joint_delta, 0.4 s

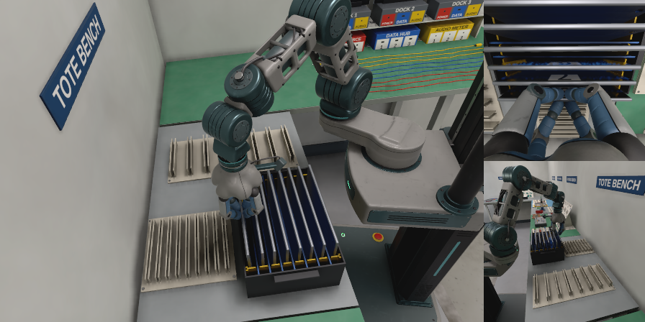R joints 30 -81 25 94 -3 62 -5, 449 238 154, -3 -1 -100, 52 85 -2, 10, tips 0 -14 157, 14 0 157, 0 15 157, -15 0 157. Torso joints 588. Base. Camera 346 710 795, 13 -70 -70, -99 -12 -7

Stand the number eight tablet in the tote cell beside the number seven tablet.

R500500501501500498500502t500498500i502500500m500502500r498500500 B500500500
